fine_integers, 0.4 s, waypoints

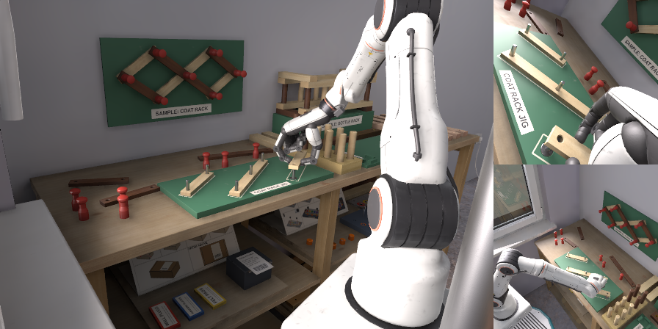R 505 -370 50, 2 -1 -100, 93 37 1, 12, tips 24 43 155, 25 89 156, 9 64 89, -14 61 79, -31 60 72. Base. Camera -71 601 444, 59 -74 -34, -77 -63 3
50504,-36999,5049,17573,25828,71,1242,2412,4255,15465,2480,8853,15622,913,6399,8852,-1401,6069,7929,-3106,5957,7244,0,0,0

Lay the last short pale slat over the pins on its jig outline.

50504,-36999,4849,17479,25925,169,0,2811,6354,14465,2822,6840,14629,915,6405,8848,-1411,6028,7936,-3050,5952,7251,-26,13,0
